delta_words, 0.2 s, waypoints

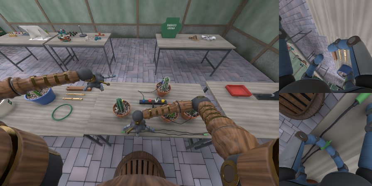R -11 884 284, 0 100 0, 5 0 100, 7, tips 0 -13 163, 133 0 168, 0 14 162, -137 0 165. L -352 590 596, -11 81 57, 46 55 -70, 25, tips 0 22 163, 144 0 159, 0 -23 163, -140 0 163. Base. Camera 889, 0 77 63, 100 0 0

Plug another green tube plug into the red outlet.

R down 4 tipaway 0 open 2t500497500i509500494m500502500r493500494 L right 0 tipaway 0 open 1t500500500i502500498m500500500r495500495 B500500500
